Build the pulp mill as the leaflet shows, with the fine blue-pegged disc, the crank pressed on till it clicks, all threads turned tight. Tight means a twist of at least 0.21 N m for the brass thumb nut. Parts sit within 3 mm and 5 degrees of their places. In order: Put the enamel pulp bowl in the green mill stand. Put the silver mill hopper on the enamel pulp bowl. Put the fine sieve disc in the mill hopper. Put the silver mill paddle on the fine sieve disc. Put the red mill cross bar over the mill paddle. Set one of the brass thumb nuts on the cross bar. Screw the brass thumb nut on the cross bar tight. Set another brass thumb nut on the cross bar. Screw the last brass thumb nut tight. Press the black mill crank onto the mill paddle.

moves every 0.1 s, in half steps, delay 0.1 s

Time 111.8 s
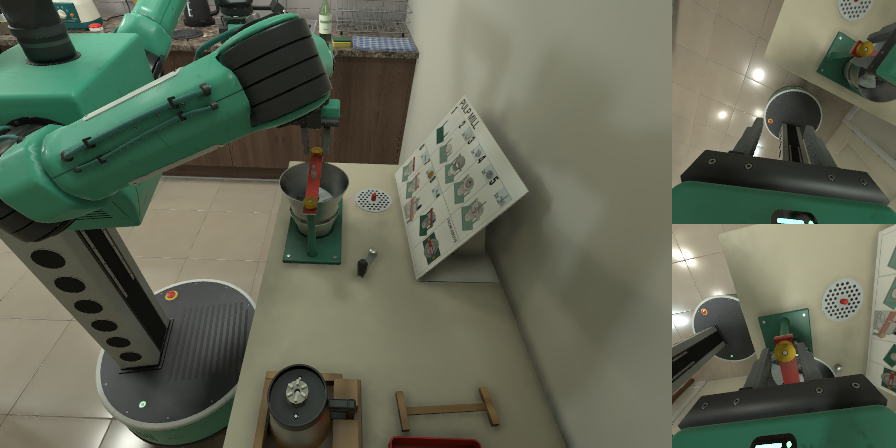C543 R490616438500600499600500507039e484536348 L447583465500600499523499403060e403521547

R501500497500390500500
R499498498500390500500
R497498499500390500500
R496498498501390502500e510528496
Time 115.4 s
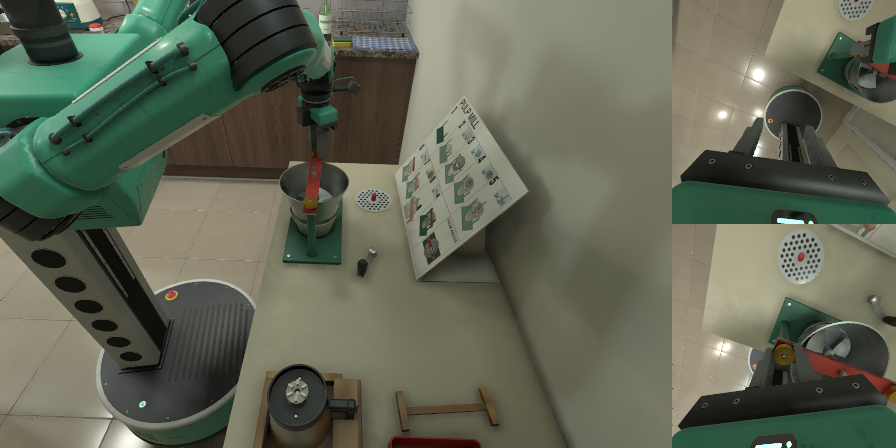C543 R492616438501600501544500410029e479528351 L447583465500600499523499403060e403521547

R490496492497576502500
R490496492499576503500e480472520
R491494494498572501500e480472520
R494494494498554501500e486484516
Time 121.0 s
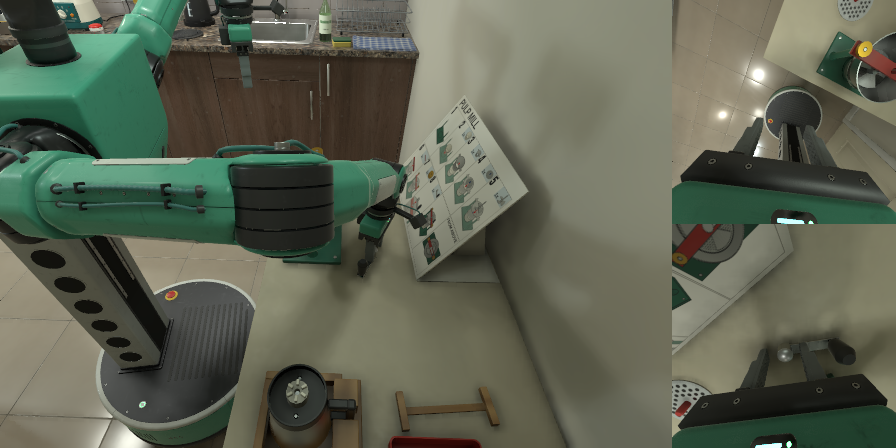C543 R527656391501600500455500411045e487558318 L447583465500600499523499403060e403522547

R500498500500500500460
R499498498500500500460
R499498498500500500460
R499498498502500499476
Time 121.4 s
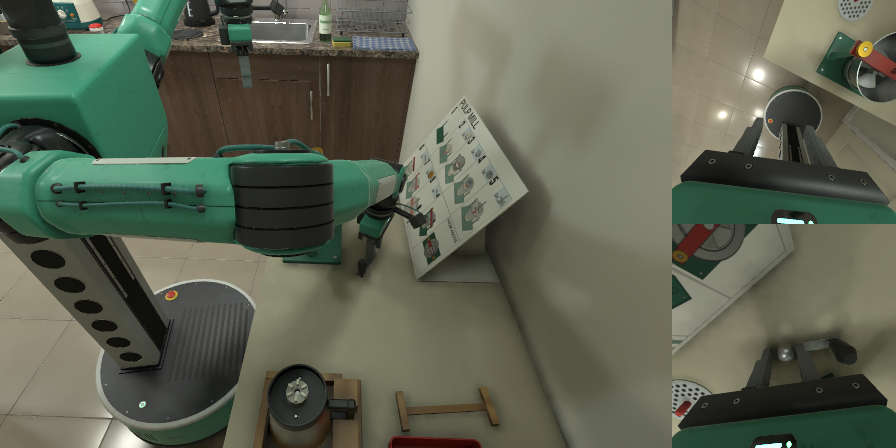C543 R527656391501600500455500411024e487558318 L447583465500600499523499403060e403522547

hold
R497498499
hold
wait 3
R499488498
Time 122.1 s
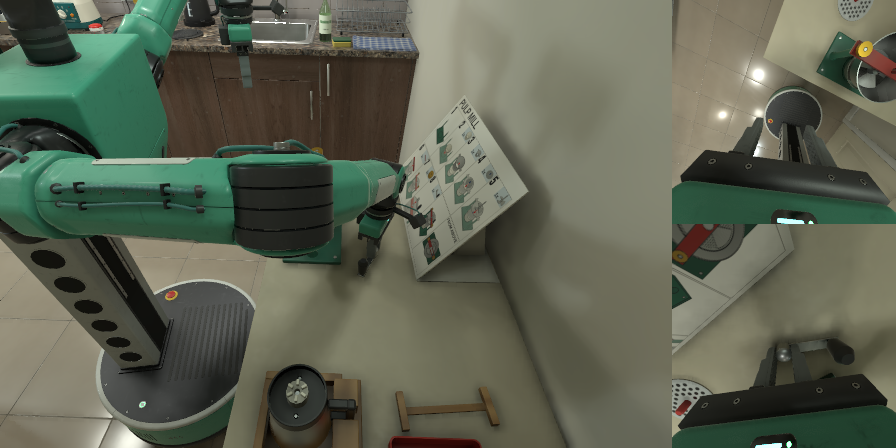C543 R527656391501600500455501410021e487558318 L447583465500600499523499403060e403522547

R499472498
R497448499500496500500
R494428502498492501500
R489410505498488501500
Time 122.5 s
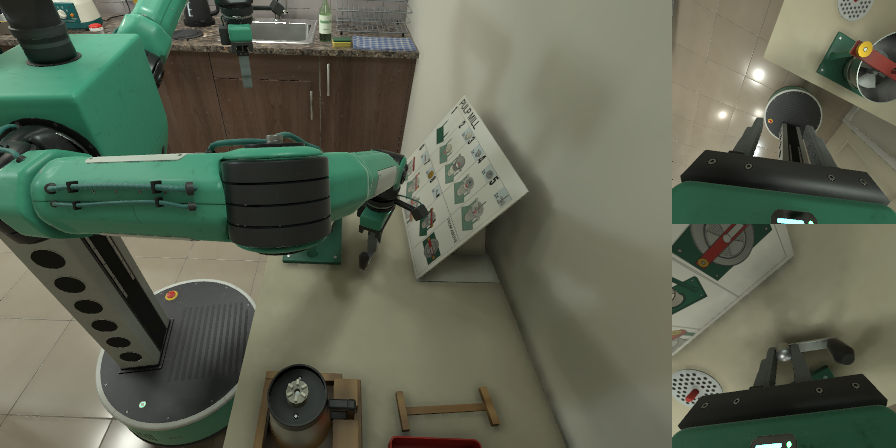C543 R527648391501600500457501410021e486555317 L447583465500600499523499403060e403522547

R482400509500486500500
R475398513500482500500
R467402519501480502500
R454410525501480502500e484454505
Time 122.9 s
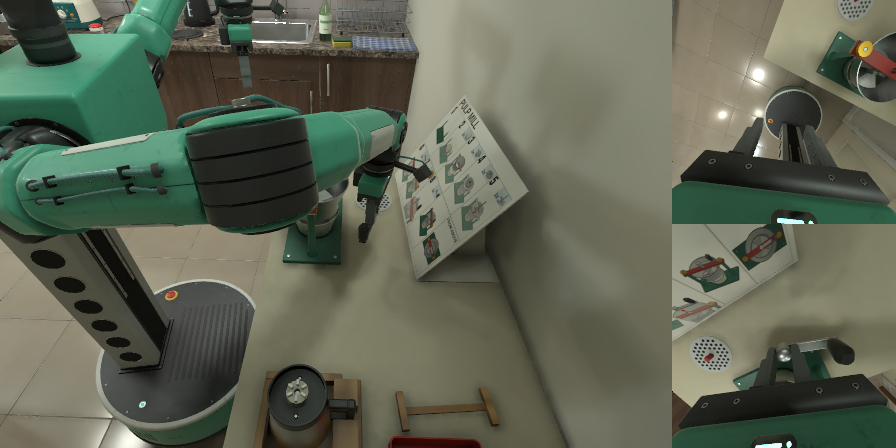C543 R523627394501600500468500405021e482545314 L447583465500600499523499403060e403522547

R444416531500480500500
R434426538500478500500
R427438542498478501500
R422446545498480501500
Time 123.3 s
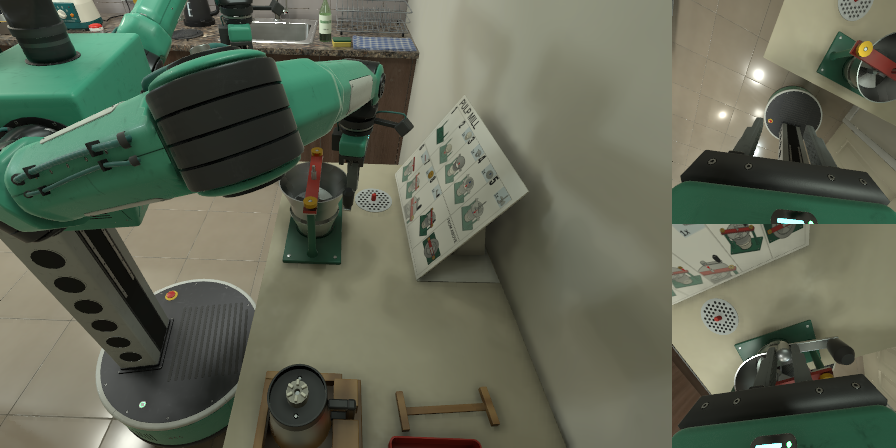C543 R510610401501600500484501401021e479535315 L447583465500600499523499403060e403521547

R420454546500484500500
R427466542501488502500
R438482533500490500500
R459500521500494500500
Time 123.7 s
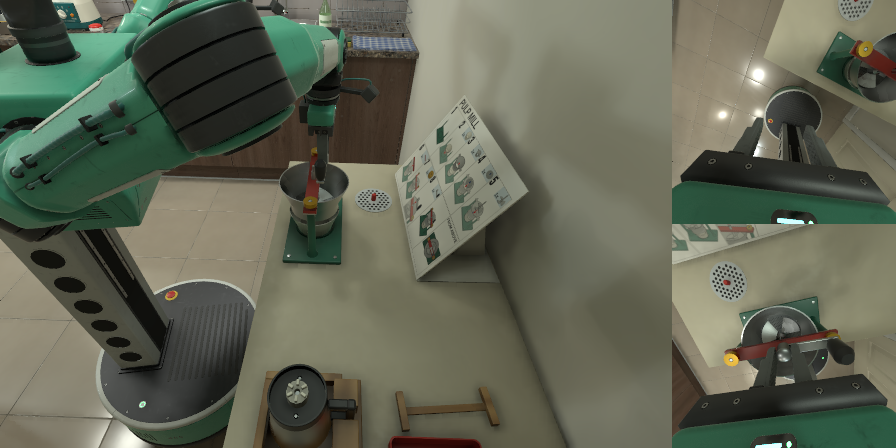C543 R494602411501600500495500400021e477529320 L447583465500600499523499403060e403521547

R480510510501496502500
R492508503501498502500
hold
R498500497
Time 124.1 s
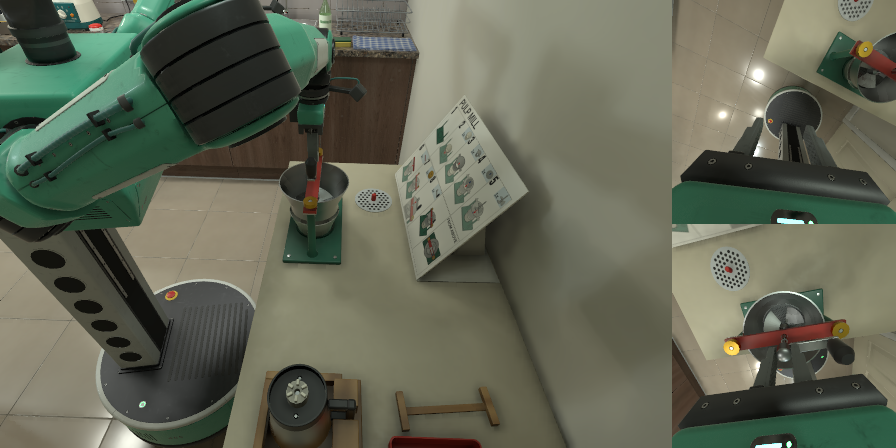C543 R490604413500600500498500400021e477528323 L447583465500600499523499403060e403522547

hold
hold
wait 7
R499502498
R497506499498500501500
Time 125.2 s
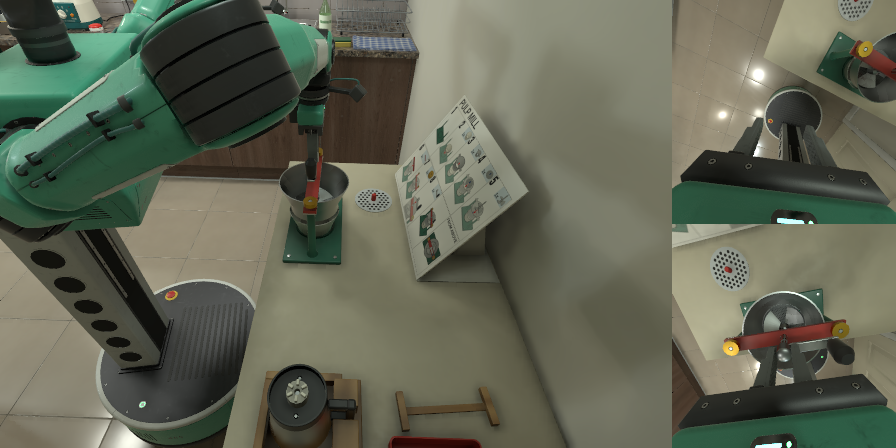C543 R490604413501600500498500400021e477528323 L447583465500600499523499403060e403522547

R496508498
R498506497498500501500
R499506498
R499508498e500500507
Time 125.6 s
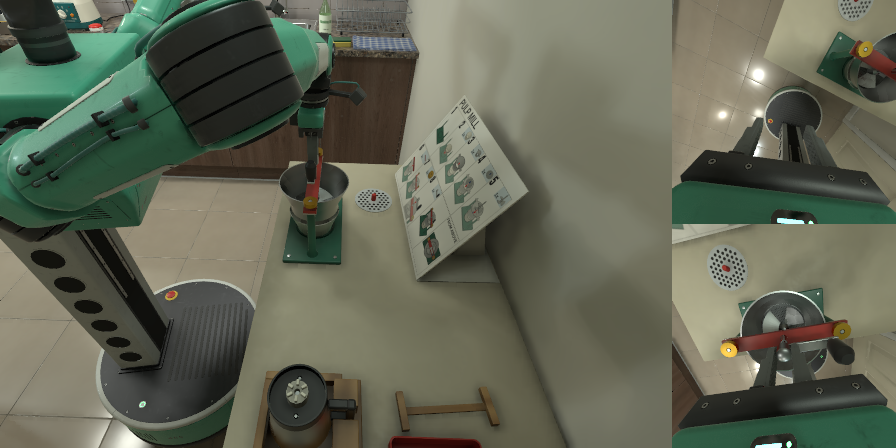C543 R490606413500600499498499400021e478529324 L447583465500600499523499403060e403522547

R499510498
R496508498
R496508498
R499508498
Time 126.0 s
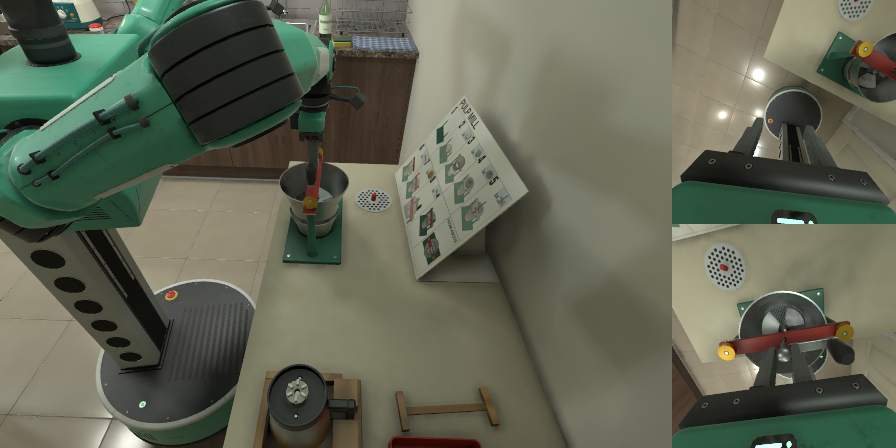C543 R490608413500600499498499400021e478529324 L447583465500600499523499403060e403522547

R499510498
R499508498
hold
hold
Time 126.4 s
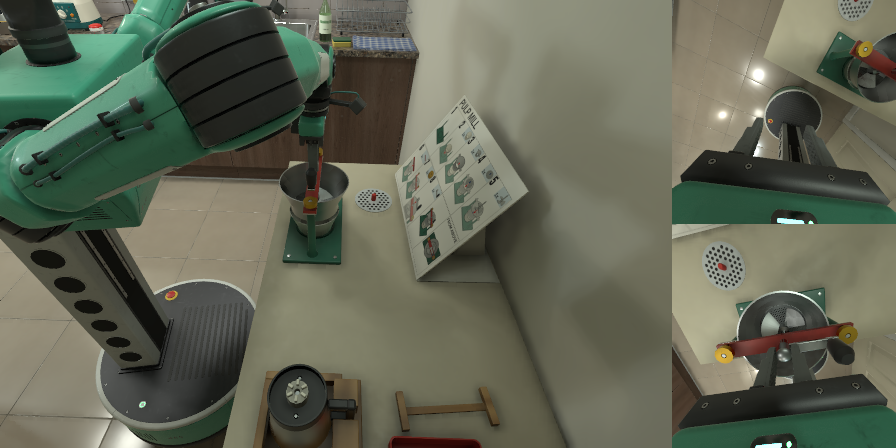C543 R490610413499600499498499400021e478530325 L447583465500600499523499403060e403522547

R496502498
R499506498
R499510498
R499514498
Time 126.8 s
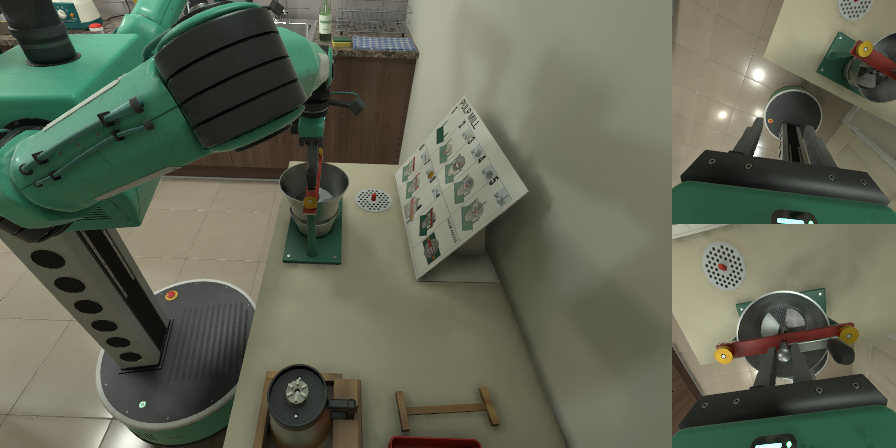C543 R490610413500600499498499400021e478530325 L447583465500600499523499403060e403522547

R499518498
R499522498
hold
hold
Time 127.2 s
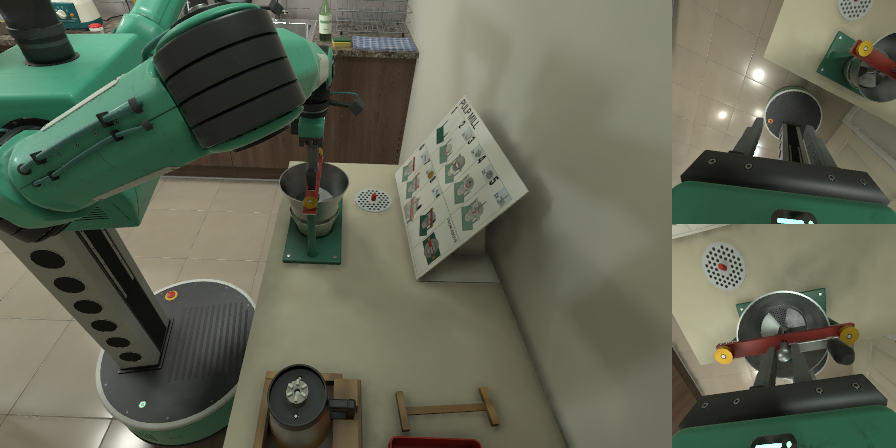C543 R490611413500600499498499400021e479531325 L447583465500600499523499403060e403522547

hold
R499510498
R499502498
R499494498
R498488497
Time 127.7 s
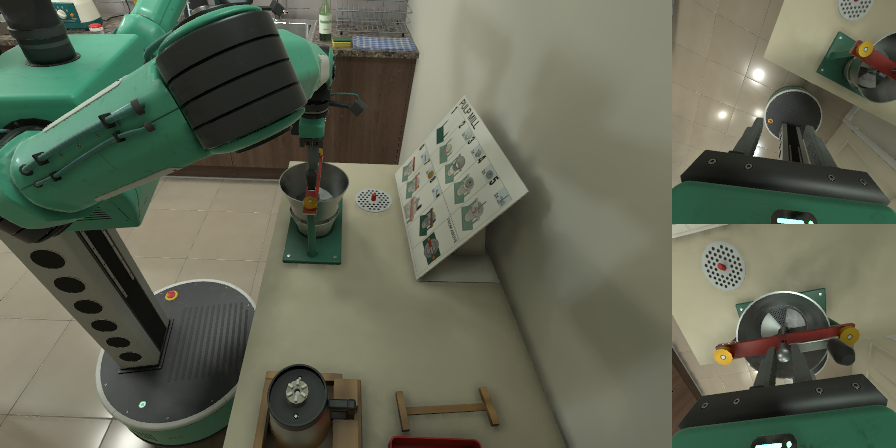C543 R490611413500600499498499400021e479531325 L447583465500600499523499403060e403522547

R498488497
hold
hold
hold
